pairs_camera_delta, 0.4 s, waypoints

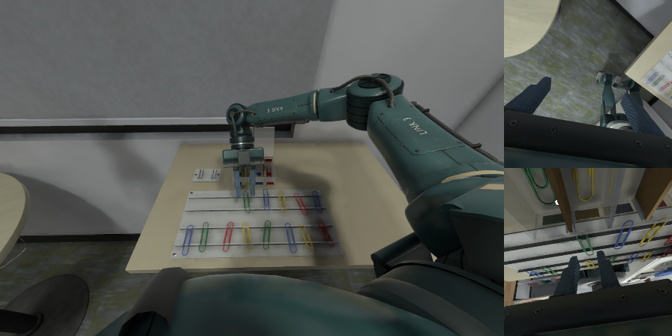R -18 67 512, 7 99 8, 99 -7 9, 28. L -502 -20 122, 0 72 69, 93 -26 27, 110. Base. Head -22 44. Camera 445, 0 -72 -69

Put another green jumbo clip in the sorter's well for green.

R: position x=+0 y=+17 z=+16 rotation rx=-0.2 ry=-0.9 rz=-0.9 | L: position x=+0 y=+0 z=+0 | base forward=+0 left=+0 turn_left=+0.0 | head pan=+0.1 tilt=+0.0
